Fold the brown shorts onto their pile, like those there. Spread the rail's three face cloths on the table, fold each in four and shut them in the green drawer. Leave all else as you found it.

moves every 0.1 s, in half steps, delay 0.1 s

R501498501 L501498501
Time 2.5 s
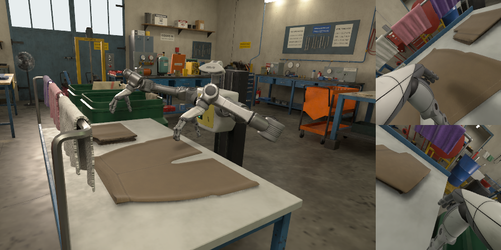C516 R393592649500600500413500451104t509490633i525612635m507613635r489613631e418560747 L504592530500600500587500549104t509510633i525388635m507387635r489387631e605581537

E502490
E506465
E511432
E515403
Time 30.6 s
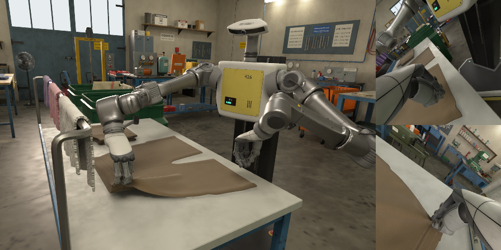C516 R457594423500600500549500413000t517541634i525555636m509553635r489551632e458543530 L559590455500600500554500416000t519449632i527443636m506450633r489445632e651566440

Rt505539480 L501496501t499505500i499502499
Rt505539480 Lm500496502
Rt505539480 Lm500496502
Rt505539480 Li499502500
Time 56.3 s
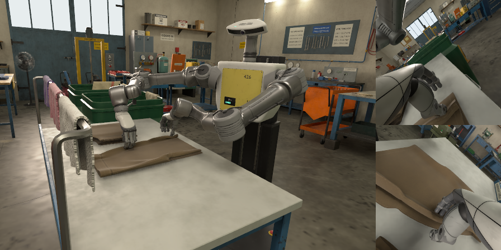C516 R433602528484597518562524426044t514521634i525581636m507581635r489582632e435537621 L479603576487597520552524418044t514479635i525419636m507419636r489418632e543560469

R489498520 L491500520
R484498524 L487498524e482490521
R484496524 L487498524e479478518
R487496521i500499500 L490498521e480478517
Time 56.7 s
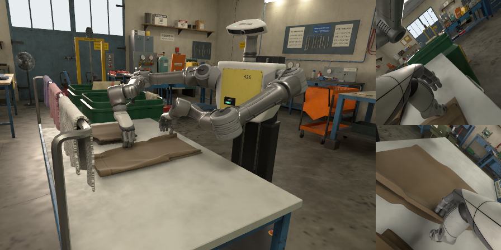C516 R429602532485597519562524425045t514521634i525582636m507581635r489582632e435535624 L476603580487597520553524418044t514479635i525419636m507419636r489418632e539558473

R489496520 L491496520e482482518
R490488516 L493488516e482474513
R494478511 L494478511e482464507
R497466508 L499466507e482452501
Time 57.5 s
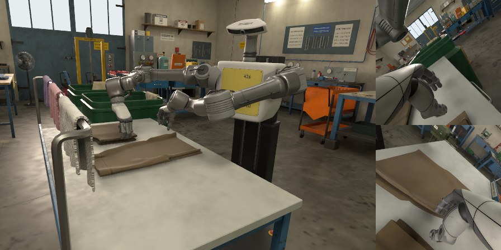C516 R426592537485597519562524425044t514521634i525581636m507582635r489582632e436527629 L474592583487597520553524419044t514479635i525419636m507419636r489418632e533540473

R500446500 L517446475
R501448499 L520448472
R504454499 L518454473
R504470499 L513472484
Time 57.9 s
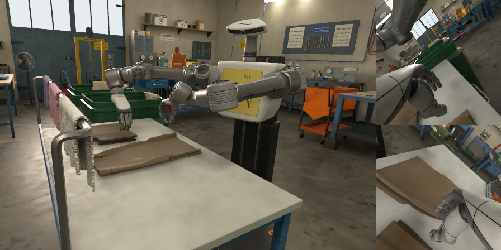C516 R426581537484597519562524425044t514521634i525581636m507582635r489582632e436523629 L478581577486597520553524419044t514479635i525419636m507419636r489418632e536531467

hold
L503498500
hold
Rt500499500i500502500m500501500r500501499 L503498497i500501500m500501500r500501500
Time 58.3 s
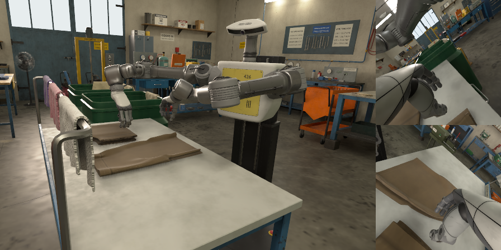C516 R426580537485597519562524425044t514521634i525581636m506582635r489582632e436522629 L478580576487597520553524418044t514479635i525419636m507419636r489418632e536530466

R506498500499504499500t499495500i500505500m500504500r500505499 L506494486499506501500t500503500i500497500m500498500r500498500
R507498501496510499500t499492500i500508500m500508500r500508500 L509492475497512500500t499506500i500494500m500494500r500494500
R507498504496514499500t498489500i500510500m500510500r500511500 L513492465496514499500t499509499i500490500m500491500r500490500
R510496504496514499500t498489500i500511500m500511500r500511500 L514490458494516497500t498511499i500489500m500489500r500489500
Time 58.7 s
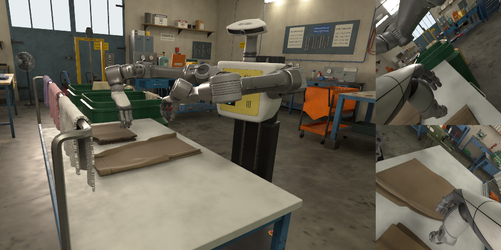C516 R427580537487598518557522421059t512513634i525589636m507589635r489589631e437521631 L479579572488597519547522415055t513484635i525414636m507413636r489413632e537522463

R511498503494514497500 L513490451493518499500t498510500i500490500m500490500r500490499
R510498504493516499500 L513488442493518499500t499506500
R511498506493518499500 L511488435493518499500
R514498506493518499500 L511486429493520499500
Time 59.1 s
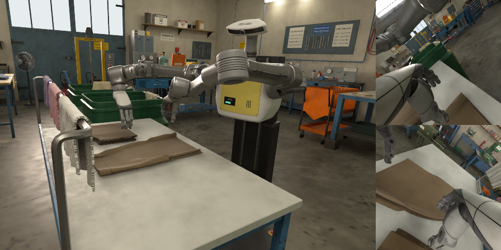C516 R429580538490598515548518414074t511506634i525596636m507596635r489597631e439519635 L481577560491598516536518408074t511494634i525404636m507404636r489403631e541503460

R514498506493518499500 L511488426493522499500
R514498506494518497500 L514492424492522497500t500501500
R514498503494520497500 L511494418492522497500
R514498506492520497500 L509496418493524496500
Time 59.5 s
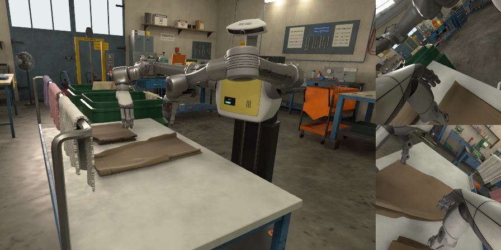C516 R431580539494599512536513408074t511506634i525596636m507596635r489597631e442516640 L483576543493599512521514403074t511494634i525404636m507403636r489403631e549507451

R516498507492520497500 L504498417492524494500
R516498507493518499500 L503498418490524496500
R513498504493518499500 L500500418492522497500e513518487
R513498504493518499500 L499502419492522497500
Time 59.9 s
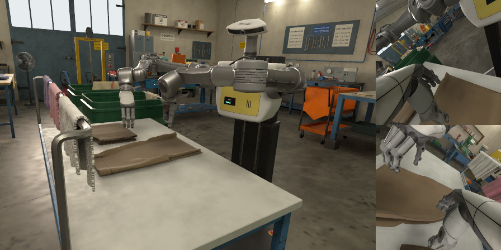C516 R434580540497600507523508403074t511506634i525596636m507596635r489597631e445511644 L483576526497600508505508400075t511495634i525404636m507403636r489403631e553514446

R511498506494518497500 L499504425492520497500
R511498506494516497500 L497504429492518497500
R511498506494516497500 L496504436492518497500
R511498506493514499500 L497504443493518499500
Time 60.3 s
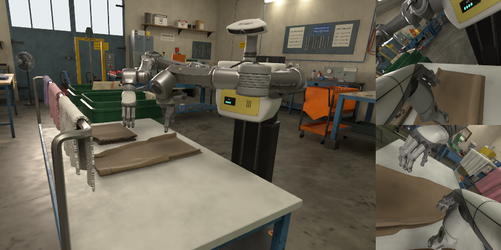C516 R436580540499600503511503401074t511506634i525596636m507596635r489597631e447507647 L482576511499600504491504400075t511495634i525404636m507403636r489403631e554517445

R510498504494512500500 L496504453493516499500e492502508
R508500503496512499500 L497504460493512499500e487498510
L500502477496508499500
hold
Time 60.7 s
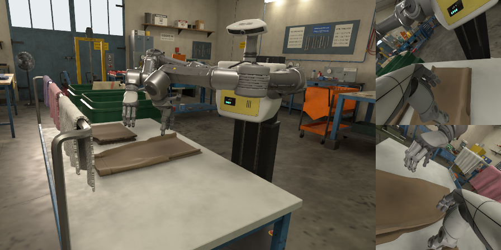C516 R437580541500600500503500400074t511506634i525596636m507596635r489597631e449504649 L481578503500600501482501402075t511495634i525404636m507403636r489403631e553517446

hold
hold
L503500500
R506498497 L504500499
R507498496 L507498496 B500498499
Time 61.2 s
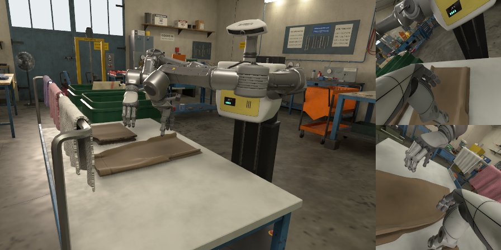C516 R437580540500600500503500400074t511506634i525596636m507596635r489597631e449505649 L481578503500600500482500402075t511495634i525404636m507403636r489403631e553517446

R510496493 L510498493 B500497498
R510498490 L513498493500498500500 B500496497
R513498487500498500500 L516498490 B501495496
R516498484 L517498486500498500500 B501494495
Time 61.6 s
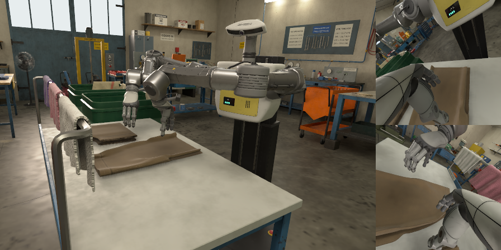C516 R437580541501600500503500400074t511506634i525596636m507596635r489597631e447507650 L482577503500600500482500402075t511495634i525404636m507403636r489403631e553517445

R515498482500498500500 L518500484500498500500 B501493495
R518498479500498500500e484522485 L521500484500498500500 B500492495
R521496478499496501500 L524498481500498500500 B500491494
R522498477 L525496480500496500500 B501491493
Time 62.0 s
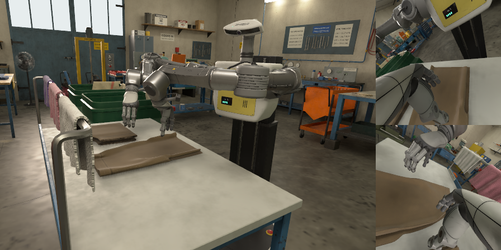C516 R437580540500600500503500400074t511506634i525596636m507596635r489597631e443511651 L482578503500600500482500402075t511495634i525404636m507403636r489403631e553517444

R525500474500496500500 L528498477 B501490492
R525498468 L529498475500498500500e525496482 B501489492
R526498467500496500500 L530500474500496500500e529494481 B501488491
R527498468 L533498473 B501487491
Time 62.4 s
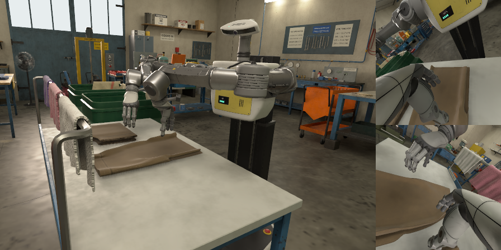C516 R437580540500600500503500400074t511506634i525596636m507596635r489597631e438518653 L481578502499600500482500402075t511495634i525404636m507403636r489403631e552516443

R530498467500496500500 L537498471500496500500 B501486490
R532496464500496500500 L537498471500496500500 B501486490
R533498460500496500500 L538498469501496499500 B501485489
R534498458499496502500 L539498465501496498500 B501485489
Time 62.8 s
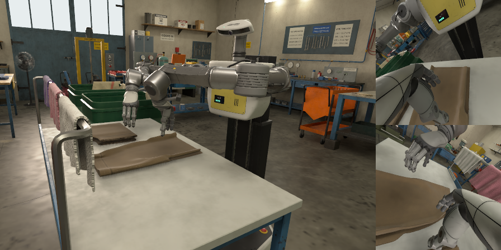C516 R437580541501600500503500400074t511506634i525596636m507596635r489597631e433523654 L482578503499600500482500402075t511495634i525404636m507403636r489403631e552516443

R535498459499494502500 L540498466500496500500e542494478 B501484489
R536498457500494500500 L541500467498496499500e540488481 B501484488
R536498457500496500500 L542498465498494499500 B501483488
R535498457500496500500 L543498463 B502483487
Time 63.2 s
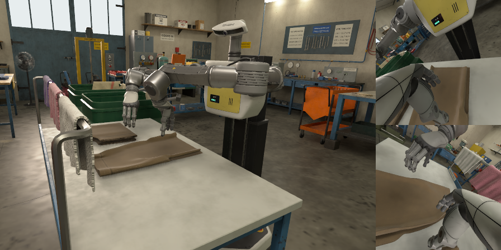C516 R437580541500600501503501400074t511506634i525596636m507596635r489597631e424533653 L482578503500600500482500402075t511495634i525404636m507403636r489403631e552514443

R538498456500494500500 L544498461500496500500 B502483487
R539498454 L544498461500494500500 B501483487
R539498452499496502500 L545500461501494498500 B501482488
R539496455499494502500 L546498462500496500500e550496483 B501482487
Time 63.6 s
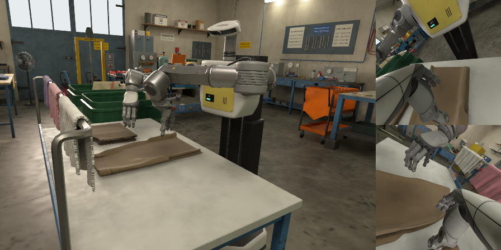C516 R437580540500600501502501400074t511506634i525596636m507596635r489597631e417540651 L482578502500600500482500402075t511495634i525404636m507403636r489403631e552514444

R537498453498494499500 L545498463500496500500e552494484 B501482487
R539498454498494499500 L544498463500494500500e553494484 B501482487
R538498453500494500500 L545500461501494498500e551494487 B502482487
R538498453 L545500460500496497500e550496488 B502482487
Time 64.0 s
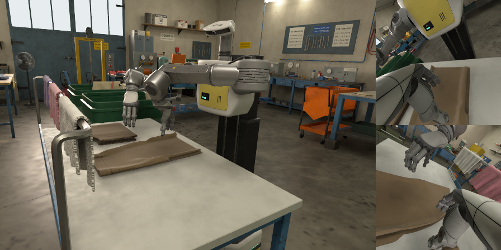C516 R437580541500600500503500400074t511506634i525596636m507596635r489597631e412545649 L482578503499600500482500402075t511495634i525404636m507403636r489403631e553513446

R537498453500496500500 L544498460498496499500 B501482487
R537498455499494502500 L542496463500494500500 B501482487
R539498459499494502500 L544498466500494500500 B501483487
R537498457 L542498465 B501483488
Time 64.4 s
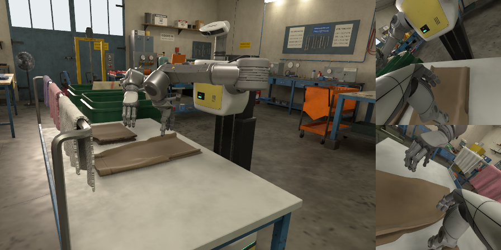C516 R437580541500600500503500400074t511506634i525596636m507596635r489597631e407548647 L482577503499600500482500402075t511495634i525404636m507403636r489403631e554512449

R534498457498496499500 L541500465500496500500 B501484488
R532498459498494499500 L540500466501494498500e543494496 B502484488
R533498461500494500500 L539498467e542490497 B502485489
R531498463500496500500 L537498469498496499500 B501485489
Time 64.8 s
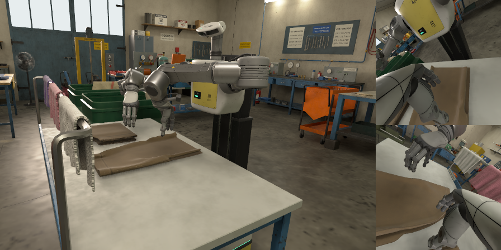C516 R437580540500600500503500400074t511506634i525596636m507596635r489597631e404550646 L482577502500600501482501402075t511495634i525404636m507403636r489403631e554510452

R531498463500496500500 L536500470498496499500 B501485489
R531498467499496502500 L534498473500496500500 B501486490
R527498469497496501500 L531498474500496500500 B501487491
R525500468498496499500 L531498474 B501488491
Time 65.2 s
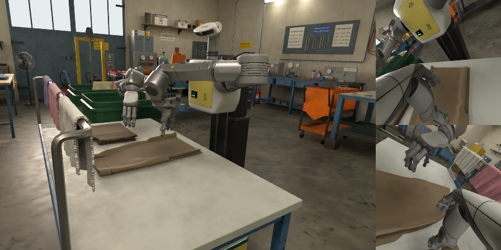C516 R437580541500600501503501400074t511506634i525596636m507596635r489597631e402551644 L482578502500600501482500402075t511495634i525404636m507403636r489403631e555509456

R525498470500496500500 L529498477498496499500 B501488491
R523498474 L527498478 B501489492
R521498477500498500500 L524498481500498500500 B501490493
R520498479498496499500 L523498482500498500500 B500491493
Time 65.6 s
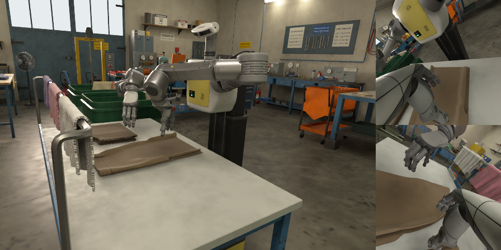C516 R437580541500600501502501400074t511506634i525596636m507596635r489597631e401552643 L482577502499600500481500402075t511495634i525404636m507403636r489403631e556508460

R517498480 L520500483 B500491494
R515498483 L520498488500498500500 B501492495
R513498487499498502500 L516498490500498500500e513492502 B501493495
R511500487 L512498490 B500495496
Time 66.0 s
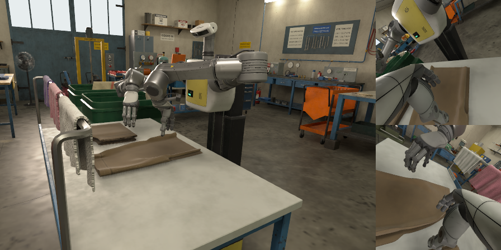C516 R437580541500600500502500400074t511506634i525596636m507596635r489597631e400553644 L482578503499600500481500402075t511495634i525404636m507403636r489403631e556507463

R510498489 L511498492498498499500 B500496497
R508498493 L512498495 B500496497
R506498496 L508498497
B500499499
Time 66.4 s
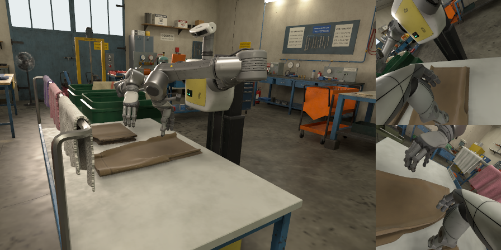C516 R437580541500600500502500400074t511506634i525596636m507596635r489597631e400553644 L482578503500600500482500402075t511495634i525404636m507403636r489403631e556506464

R502498501 L502498501
R502498501500498500500
hold
hold
